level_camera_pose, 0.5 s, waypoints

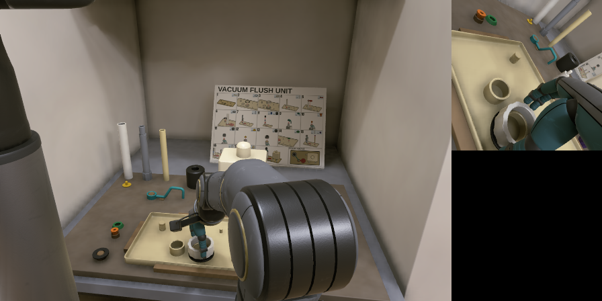R -61 483 593, 0 100 -1, -31 1 95, 64, tips 13 1 104, 17 78 105, 3 78 105. Base. Camera 541, 0 40 92, 100 0 0
R485621398500600499469501595064t500500500i500500500m500500500 B500500500

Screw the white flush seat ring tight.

R486621398501600500400501502064m500501500
